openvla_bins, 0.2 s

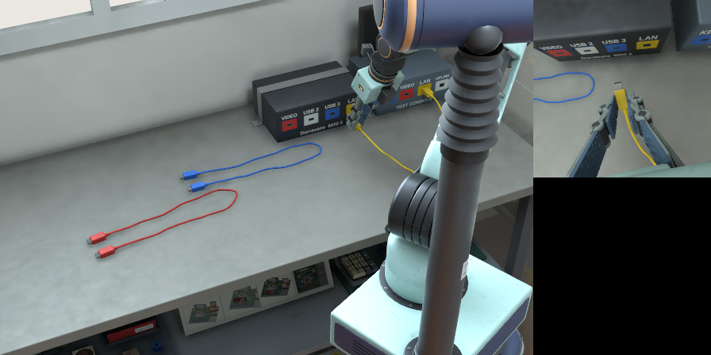R 221 -140 1825, -20 51 83, 83 -36 42, 17. Base. Camera 1112, -4 -79 -61

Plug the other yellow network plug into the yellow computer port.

147 120 147 129 147 142 0 128 128 128
